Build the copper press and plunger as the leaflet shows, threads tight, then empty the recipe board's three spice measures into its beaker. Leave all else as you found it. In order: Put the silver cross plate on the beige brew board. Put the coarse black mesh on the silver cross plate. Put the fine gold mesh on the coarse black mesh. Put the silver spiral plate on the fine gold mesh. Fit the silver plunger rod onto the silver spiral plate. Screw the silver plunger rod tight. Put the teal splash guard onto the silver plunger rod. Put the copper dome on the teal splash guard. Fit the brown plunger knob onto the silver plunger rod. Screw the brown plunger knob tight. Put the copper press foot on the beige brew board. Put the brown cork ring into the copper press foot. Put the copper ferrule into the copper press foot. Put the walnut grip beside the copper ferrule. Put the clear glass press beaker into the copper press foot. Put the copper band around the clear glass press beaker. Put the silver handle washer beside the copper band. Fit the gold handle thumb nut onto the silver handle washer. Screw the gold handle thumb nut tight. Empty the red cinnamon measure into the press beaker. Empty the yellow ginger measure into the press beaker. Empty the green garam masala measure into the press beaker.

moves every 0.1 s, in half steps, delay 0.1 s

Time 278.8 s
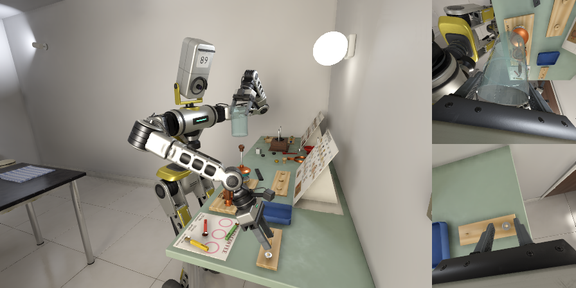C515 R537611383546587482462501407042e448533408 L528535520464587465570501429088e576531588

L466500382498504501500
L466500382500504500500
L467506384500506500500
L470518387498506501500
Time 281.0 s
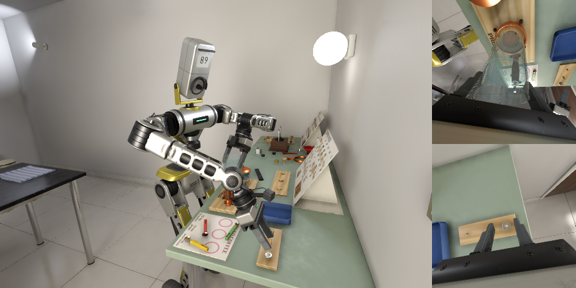C515 R537611383546587482462501407042e448533408 L516585475460587470561501421088e575553552

L503516501
L504522500498500501500
L503520501e501504508
hold
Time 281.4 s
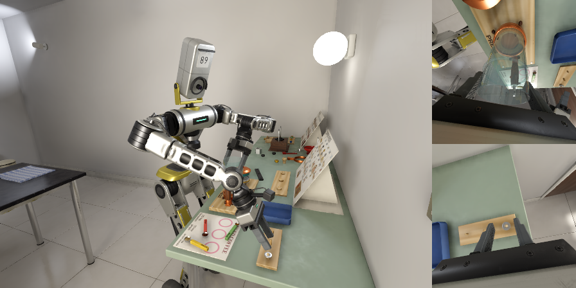C515 R537611383546587482462501407042e448533408 L516589475460586469561500421088e575555553

hold
hold
L502506499
L502512499
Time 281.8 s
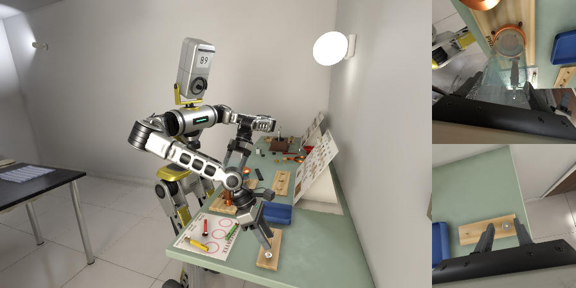C515 R537611383546587482462501407042e448533408 L516590475460586469561500421088e575555553

L501518502
L501518502
L500512500
hold
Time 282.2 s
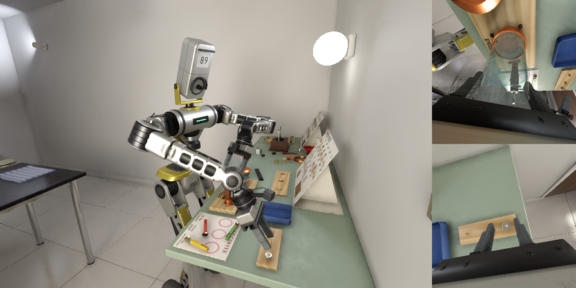C515 R537611383546587482462501407042e448533408 L517593475460586469561500421088e575557554

hold
L500504500500500500518
hold
hold
hold
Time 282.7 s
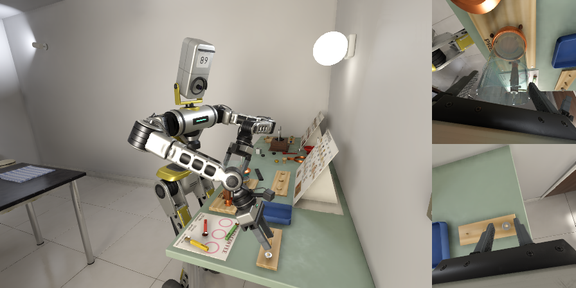C515 R537611383546587482462501407042e448533408 L516593475460586469561500421106e575557554

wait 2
L500488500
L500466500
L500440500
L500422500
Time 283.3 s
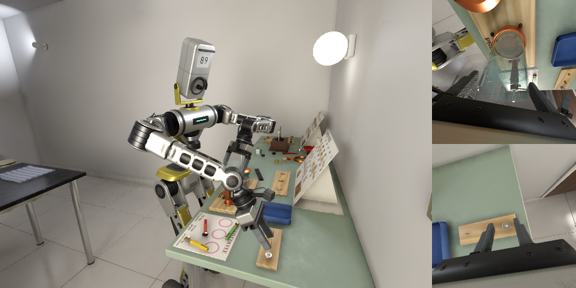C515 R537611383546587482462501407042e448533408 L517589475460586469561500421106e575553553

L498430501
L498464501
L500492500
hold
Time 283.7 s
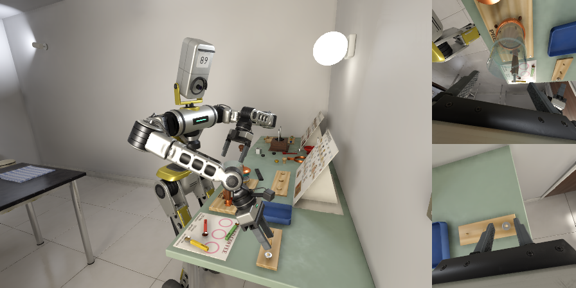C515 R537611383546587482462501407042e448533408 L516577476460586469561500421106e576549551

hold
L522486517502486499500
L547468537501470497500
L567454555503458497500
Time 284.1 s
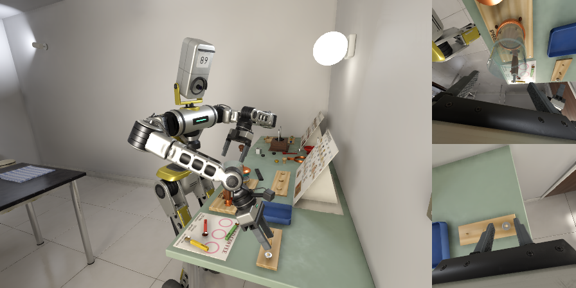C515 R537612383546587482462501407042e448533408 L520575478462587467567501425106e577547557

L580448565503450497500
L584444570504446499500
L584444570506446498500
L586446571506446498500
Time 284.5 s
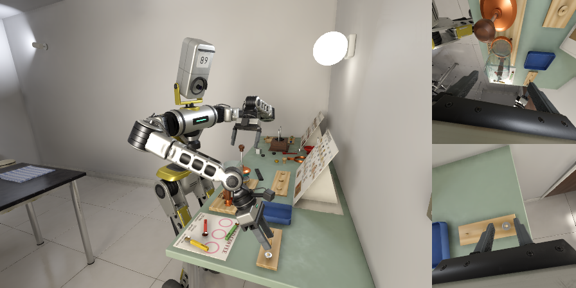C515 R537611383546587482462501407042e448533408 L536564492478588457589500455106e578539578

L587450573506446498500
L588458577506446500500e476476591
L591464578506444500500e470476587
L594472581506444500500e467488580
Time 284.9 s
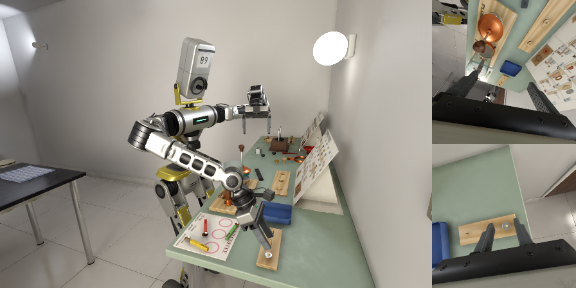C515 R537611383546587482462501407042e448532408 L555554508497590456600500493106e573534598

L593482584506446500500
L593490584504446500500
L593496584504446500500
L594498585505446502500
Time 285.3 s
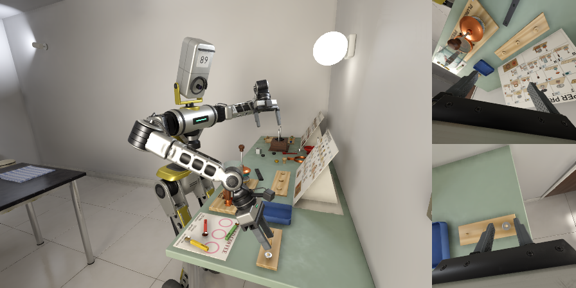C515 R537611383546587482462501407042e448532408 L575550526514591461594501534106e565534613

L594500585505446502500
L592504586505446502500
L590510587505444502500
L589520585505442502500
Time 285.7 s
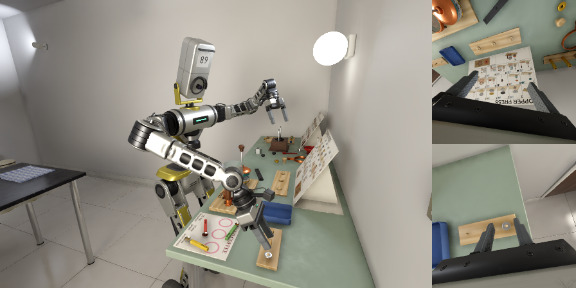C515 R537611383546587482462501407042e448532408 L594551545525593472573501568106e559535620

L589532583505442502503
L583548579503442503500
L577562575503442503500
L570574569503444503500
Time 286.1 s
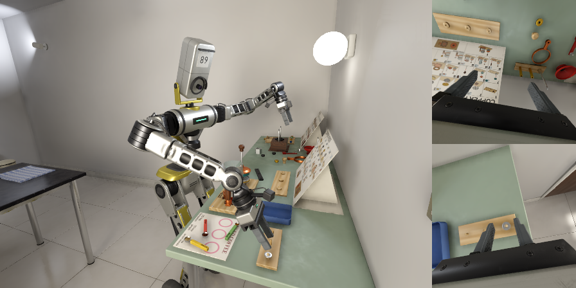C515 R537611383546587482462501407042e448532408 L612559562532594486538501593109e556536623

L565584562501446504500
L562590559501446504500
L560592558501446504500
L557592557499446503500
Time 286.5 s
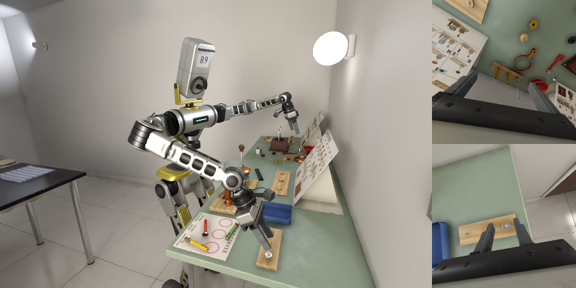C515 R537611383546587482462501407042e448532408 L626576576531595501498500600109e557538623

L557592557499446503500
L558592554499446503500
L557592553499448503500e534520461
L551590549499452503500e533520457
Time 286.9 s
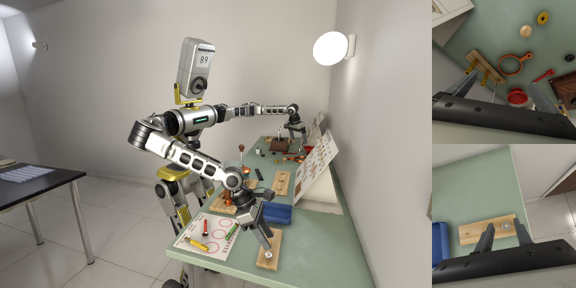C515 R537611383546587482462501407042e448532408 L638596589525596511459500591109e562542617

L543580539499460503500
L526564522500476500500
L511546506500490500500
L504528499
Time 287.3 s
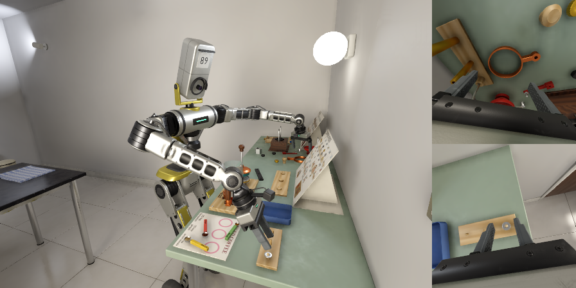C515 R537611383546587482462501407042e448533408 L645611597520597517437500578109e567546610

L501518497
L501510497
hold
hold
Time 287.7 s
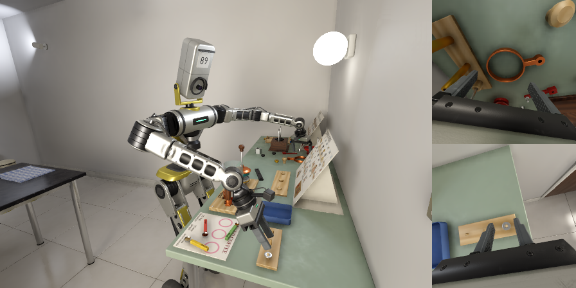C515 R537611383546587482462501407042e448533408 L646614597520597516437500578109e567547609

hold
hold
L497520499
L496538500
L497546499
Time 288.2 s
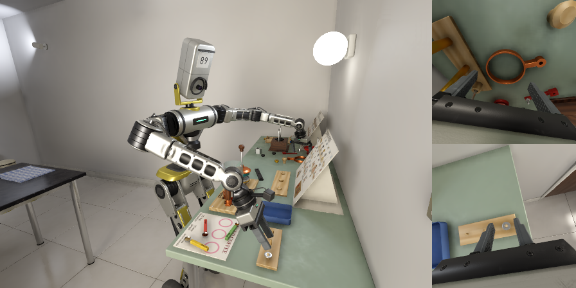C515 R537611383546587482462501407042e448533408 L645618597520597517437500578109e567548608

L497544499499500498500
L498538501
L500530500
L502516499
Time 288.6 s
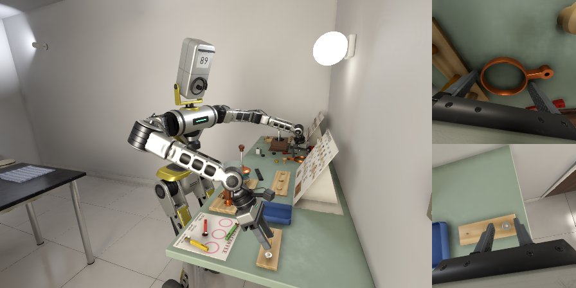C515 R537611383546587482462501407042e448533408 L645626597521596516437500578109e568551607

L500504500
hold
hold
hold
L500500500500500500460
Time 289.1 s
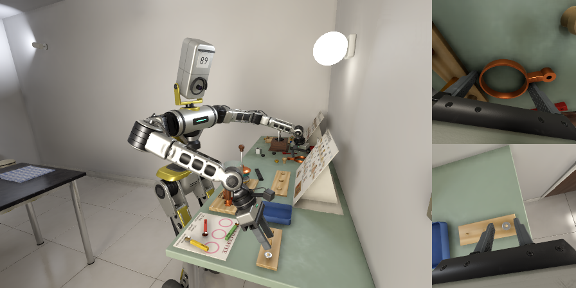C515 R537611383546587482462501407042e448533408 L645627597521596516437500578109e568551607

L500500500500500500460
L500500500500500500460
L500500500500500500490
L500500500500500500490
L500500500500500500490
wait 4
L500476500
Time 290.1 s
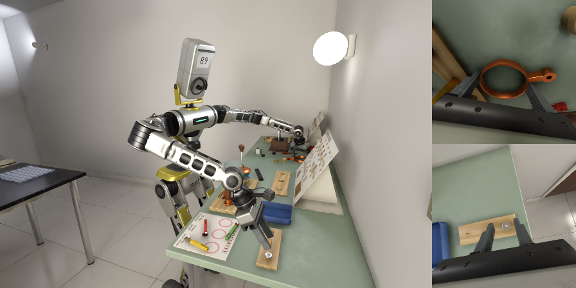C515 R537611383546587482462501407042e448533408 L645627596521597516437500578096e568551607

L500448500500502500500
L499422496500506500500
L491412488500514500500
L474408472500536500500
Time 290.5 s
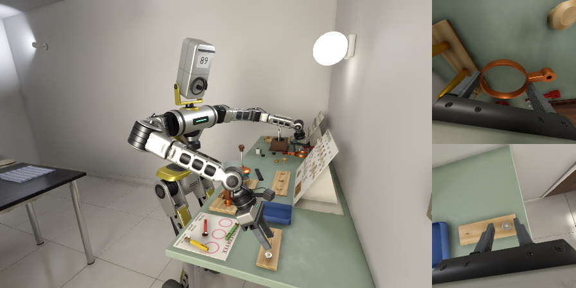C515 R537611383546587482462501407042e448533408 L644613595522596515442501581096e566546611

L458408454501560502500
L447412441501576502500
L442416435499584503500
L439416432498586501500
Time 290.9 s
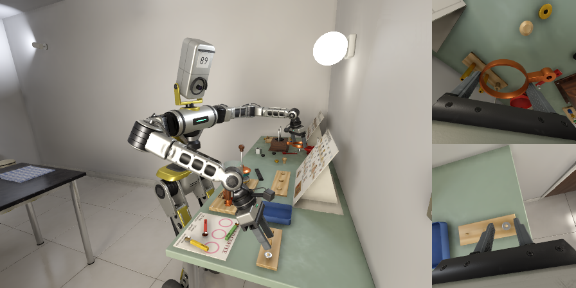C515 R537611383546587482462501407042e448533408 L634593584526596503489500599096e558540621

L439416432498588501500
L436418431501588502500
L434420431501588502500
L432428430498588501500
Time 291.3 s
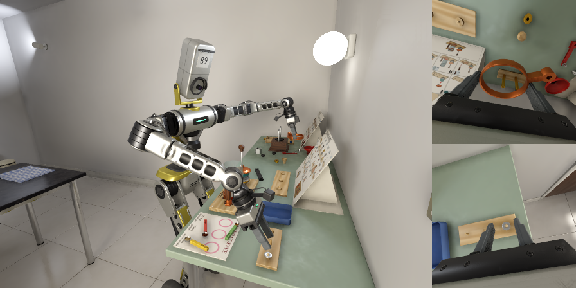C515 R537611383546587482462501407042e448533408 L620576570523596487551500586096e555538624

L428436427498588501500
L424448422501588502500
L421460419501588502500e522496474
L416472417499588503500e525494471
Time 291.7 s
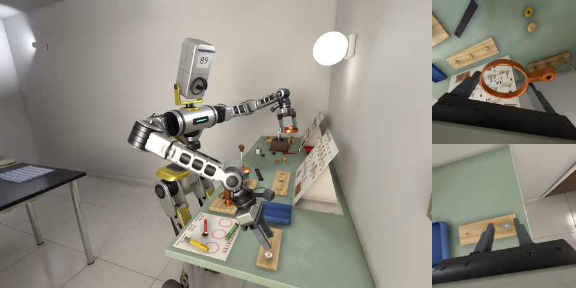C515 R537611383546587482462501407042e448533408 L605564554510597476592500538096e559537621

L413482416498588501500e529496465
L411492415498588501500e534500456
L409498416501586502500e537500447
L409500417501586502500
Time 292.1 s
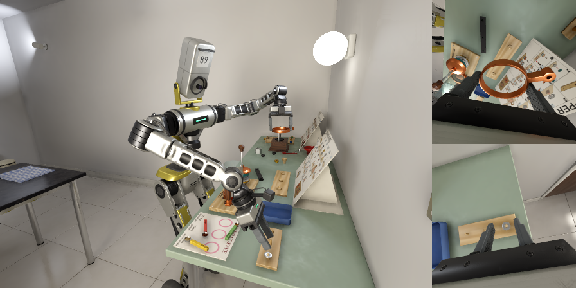C515 R537611383546587482462501407042e448532408 L586562536493596475597500474096e566537612

L409500417498586501500
L409500417498586501500
L410500419500586500500
L412498419500586500500
